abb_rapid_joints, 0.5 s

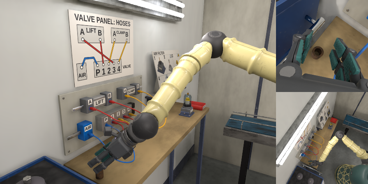R joints 114 17 53 107 44 46 99, 828 95 68, 71 24 -67, 33 -95 1, 50. Torso joints 628. Camera 382 558 485, 50 -83 -24, -86 -51 0
MoveAbsJ [113.7,17.2,52.7,107.0,44.4,46.5,99.0], vmax, fine, tool0;
g_MoveTo 50.3;
Set_torso [628.4];

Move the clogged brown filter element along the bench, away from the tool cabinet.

MoveAbsJ [110.8,16.9,52.5,106.3,41.1,46.9,100.7], vmax, fine, tool0;
g_MoveTo 46.3;
